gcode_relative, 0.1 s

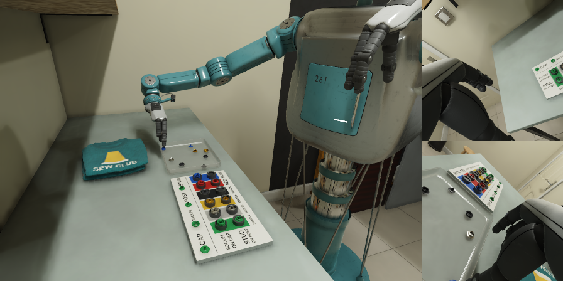R 545 -358 57, 7 21 -98, 28 94 22, 54, tips 15 0 125, 15 94 126, 6 43 74. L 398 222 350, 0 0 -100, -100 0 0, 96, tips 15 12 123, 21 -106 124, 4 -106 125. Base. Camera 866 431 429, -51 -76 -41, -83 56 0

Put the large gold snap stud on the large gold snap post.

T1 G91 G1 X-1.4 Y0.3 Z-5.1 A0.0 B0.0 C0.0 S53.7
